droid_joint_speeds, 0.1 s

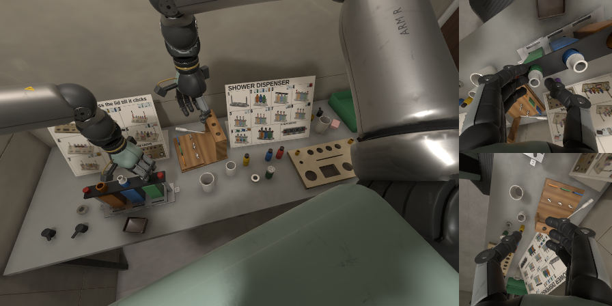R joints 120 23 -114 94 -77 27 143, 552 -124 347, -1 0 -100, 97 26 -1, 47, tips 0 -33 145, 23 25 146, 0 31 146, -23 25 147. L joints 106 23 -122 98 -61 15 33, 526 113 189, -5 -6 -100, 66 75 -8, 30, tips 0 24 145, 23 -22 147, 0 -23 147, -23 -22 146. Torso joints 827. Base. Head -26 55. Camera 122 -31 742, 51 -25 -82, -43 -90 0

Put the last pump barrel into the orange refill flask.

[0.00, 0.00, 0.00, 0.00, 0.00, 0.00, 0.00, 0.63, 0.000, 0.000, 0.000, 0.000, 0.000, 0.000, 0.000, 0.000, 0.000, 0.000, 0.000, 0.000, 0.30, 0.14, 0.03, 0.11, -0.22, 0.07, -0.07, 0.77, 0.000, 0.000, 0.000, 0.000, 0.000, 0.000, 0.000, 0.000, 0.000, 0.000, 0.000, 0.000, 0.001, 0.000, 0.000, 0.00, 0.00, 0.00]
